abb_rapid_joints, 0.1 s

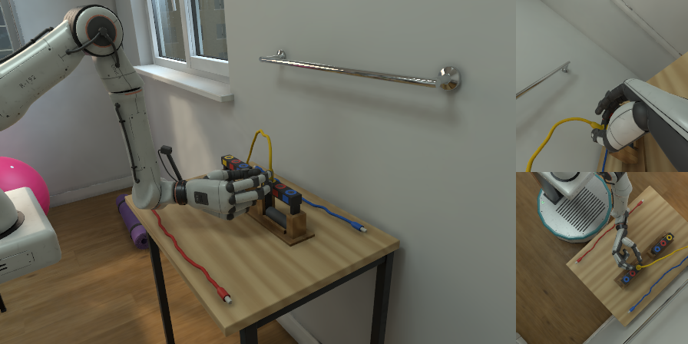R joints -3 53 123 81 -107 122, 675 -141 142, 99 -11 2, -11 -99 0, 34, tips 21 39 176, 35 95 178, 9 94 177, -14 58 89, -30 56 80. Torso joints 477. Base. Camera 113 -888 550, 55 74 -39, 79 -61 -4
MoveAbsJ [-3.1,53.4,122.5,80.9,-107.2,122.1], vmax, fine, tool0;
g_MoveTo 33.8;
Set_thumb [21.0,39.2,176.1];
Set_index [34.5,94.5,178.1];
Set_middle [9.1,94.2,177.4];
Set_ring [-13.8,58.1,89.1];
Set_little [-30.3,56.2,80.5];
Set_torso [476.8];
Set_base [0.0,0.0,0.0];

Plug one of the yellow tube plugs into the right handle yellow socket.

MoveAbsJ [-4.8,50.3,126.9,83.0,-107.2,117.5], vmax, fine, tool0;
g_MoveTo 36.8;
Set_thumb [21.6,37.8,176.9];
Set_index [33.9,94.5,178.4];
Set_middle [9.1,96.2,177.4];
Set_ring [-13.8,58.1,92.4];
Set_little [-30.3,56.1,82.6];
Set_base [-0.1,0.0,0.0];
